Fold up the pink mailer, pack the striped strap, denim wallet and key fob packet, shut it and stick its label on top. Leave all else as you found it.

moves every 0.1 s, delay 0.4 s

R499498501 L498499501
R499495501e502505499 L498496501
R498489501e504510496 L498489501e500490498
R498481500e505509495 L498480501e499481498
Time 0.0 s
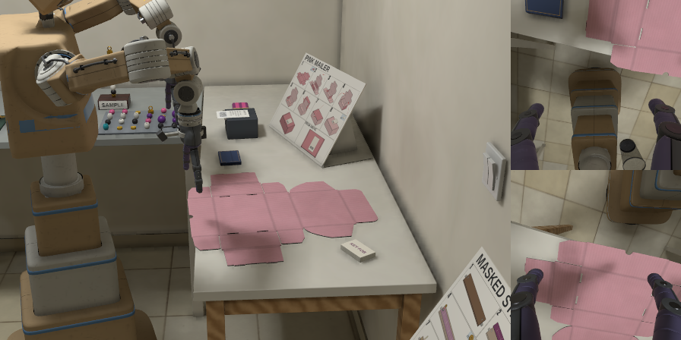C524 R455699685500600500468500595126t500426646i500574647e438608639 L435682763500600500532500405126t500575646i500426647e402603805

R498474500e504499497 L498474501e499476497
R498471501e502487499 L498472501e498474497
R499473501e501480501 L498473501e498475497
R499478501e501480501 L498479501e500479497
R498487501e501486501 L498487501e501487498
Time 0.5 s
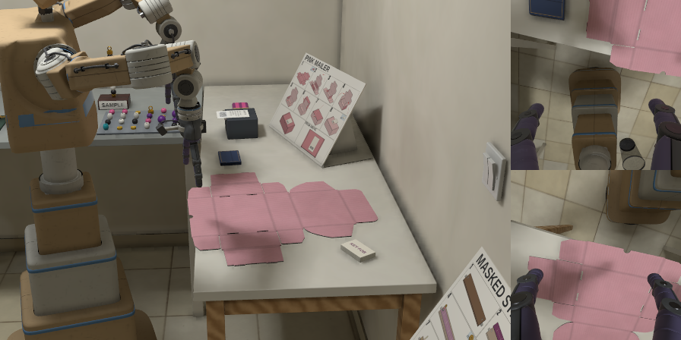C524 R455692685499600500469500595126t500426646i500574647e439610637 L435676763500600500532500405126t500575646i500426647e402597805

hold
hold
hold
hold
hold
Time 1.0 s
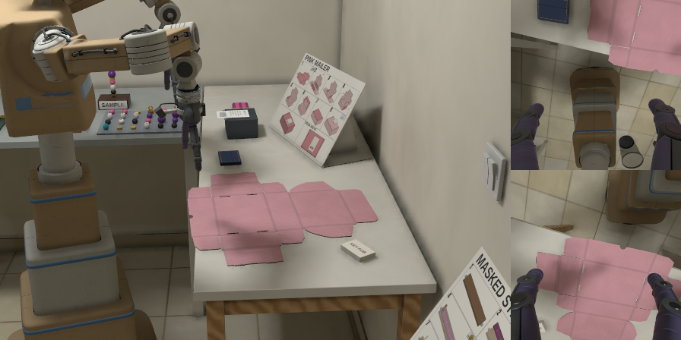C524 R455684685500600500468500595126t500426646i500574647e439602637 L435667763500600500532500405126t500575646i500426647e401588804

hold
Le503507498
Rt500503500i500497500 Lt500497500i500504500
R499495500t500512500i500488500 L498496500t500488500i500512500
R499490500 L498491500t500488500i500512500
R498490501t500510500i500489500 L498491501t500490500i500511500
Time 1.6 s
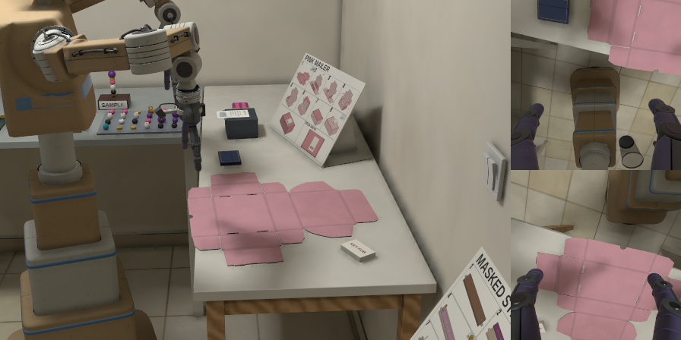C524 R455684685500600500469500595126t500426646i500574647e439602637 L435667763500600500532500405126t500575646i500426647e402588805

Rt500507499i500490499 Lt500493500i500511500
Rt500506500i500489500 Lt500494500i500511500
Rt500506500i500489500 L498499501t500495500i500511500
Rt500506500i500488500 Lt500494500i500511500
Rt500507500i500489500 Lt500493500i500511500
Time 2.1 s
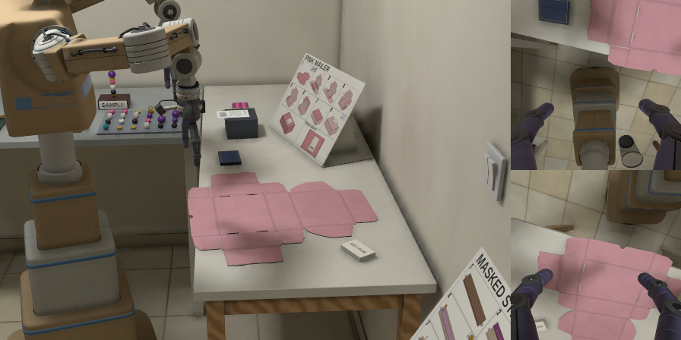C524 R455681685500600500469500595102t500440646i500559647e439601637 L435665763500600500532500405102t500560646i500441647e401588804

Rt500507500i500488500 Lt500492500i500511500
R497497501t500508500i500488500 L496498502t500492500i500512500
Rt500508500i500488500 Lt500492500i500512500
Rt500508500i500488500 Lt500492500i500512500
Rt500508500i500494500 Lt500492500i500506500
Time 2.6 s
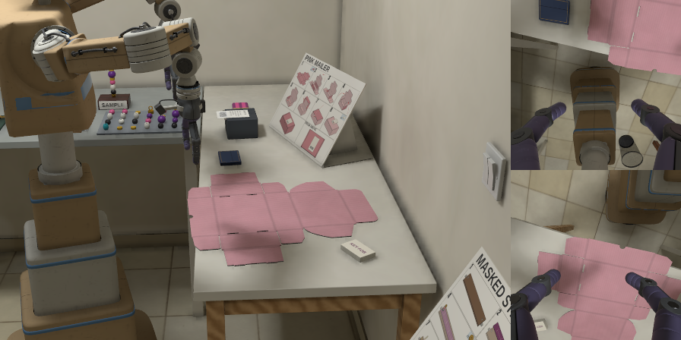C524 R455681685500600500469500595076t500450646i500542647e439601637 L435665763500600500532500405076t500550646i500458647e401588804

Rt500511500i500495500 Lt500489500i500506500
Rt500512500i500496500 Lt500488500i500504500
R498498501t500512500 Lt500488500
Rt500505499i500490498 Lt500492498i500514496 B501497497
Rt500503500i500499500 Lt500497499i500504499 B506489489
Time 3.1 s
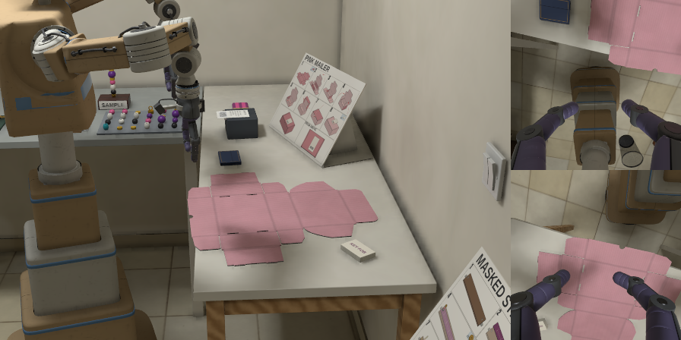C524 R455681685500600500469500595049t500463646i500529647e439601637 L435664763500600500532500405050t500537646i500471647e401588805

Rt500502500 Lt500499500i500499500 B513476476
B519462463
B522453453
B525446447
B526445446
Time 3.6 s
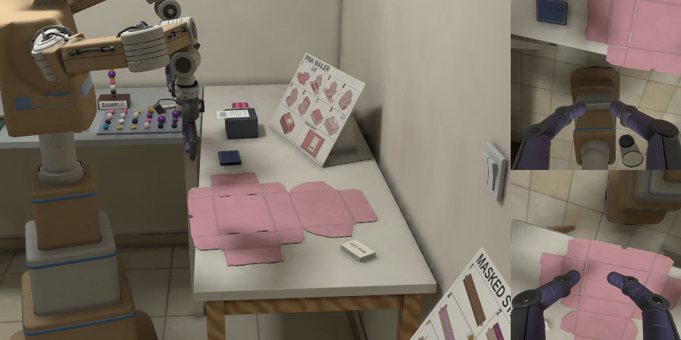C524 R456680679500600500472500596033t500473646i500523646e439601631 L438664758500600500528499404030t500526645i500479646e407588799

B526447448
L497498503 B522455455
B516466467
B510480481
hold
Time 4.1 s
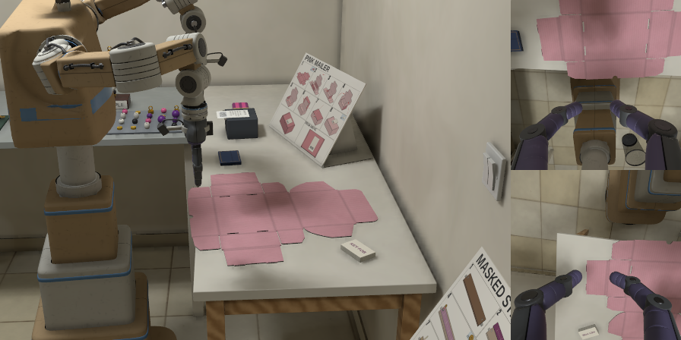C524 R463681638500600501489499599033t500475646i500525647e437601595 L460665719500600500511500401034t500526646i500475646e436588767

hold
hold
hold
hold
R499499499 L499499500
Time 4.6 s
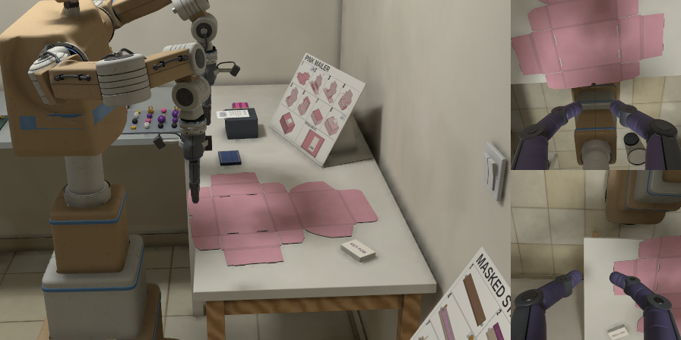C524 R463680625500600500495500600033t500475646i500525647e435600583 L465664706500600500504500400034t500526646i500475646e445587755

L501500504499497499500
L504503507499493499500
L508506508498487498500
L512509509497481497500
L516513512495475496500
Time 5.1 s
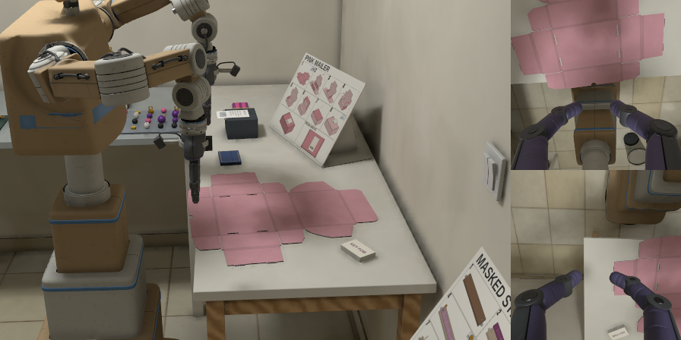C524 R464681624500600500496500600033t500475646i500525647e435601583 L466664705500600500506500400034t500526646i500475646e445588755

L519516515494470495500
L522520519493464494500
L523522522492459494500
L524525525490455494500
L524527528487451494500
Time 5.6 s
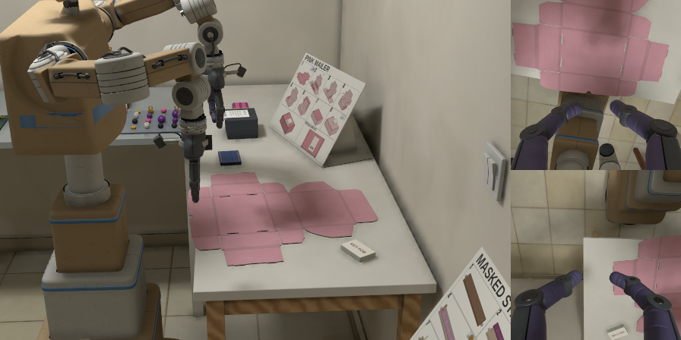C524 R464681624500600500496500600033t500475646i500525647e435601583 L473671710506600495541492409034t500526646i500475646e449594763

L523528532486448495500e505536540
L520528535485447495500e502539538
L517529539484445495500
L514528542482444494500
L511527545481445493500
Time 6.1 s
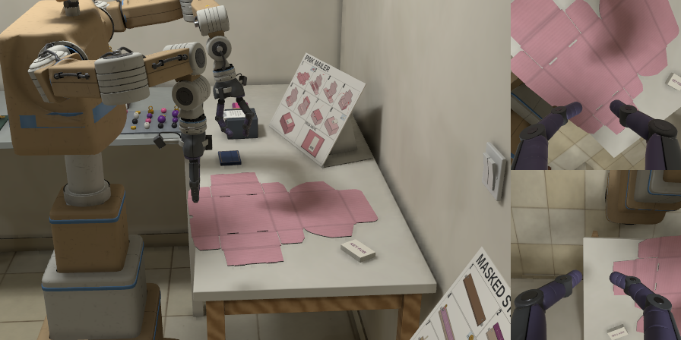C524 R464681624500600500496500600033t500475646i500525647e435601583 L487684723523597488592474470034t500526646i500475646e454608780

L507525546481447493500
L503522546481450493500
L499518544483454493500
L497515543484458492500
L495512539485463492500
